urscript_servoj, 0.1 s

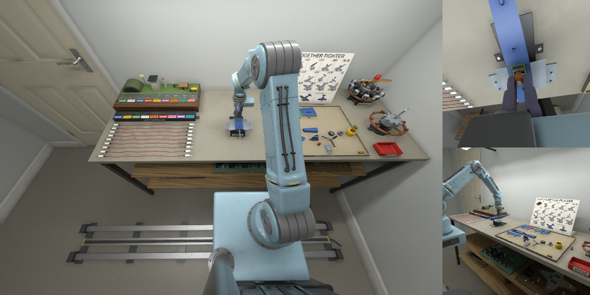R joints -9 45 -1 91 -13 52 -5, 618 87 121, -1 0 -100, -1 -100 0, 11. Torso joints 549. Base. Camera 9 184 722, 53 0 -85, -1 -100 0
servoj([-0.1651, 0.7878, -0.0171, 1.5865, -0.2226, 0.9082, -0.0923])
rq_move(218)
set_torso([0.549])
set_base([0.000, 0.000, 0.0000])

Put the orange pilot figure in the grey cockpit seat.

servoj([-0.1643, 0.8041, -0.0161, 1.5900, -0.2155, 0.8845, -0.0851])
rq_move(255)
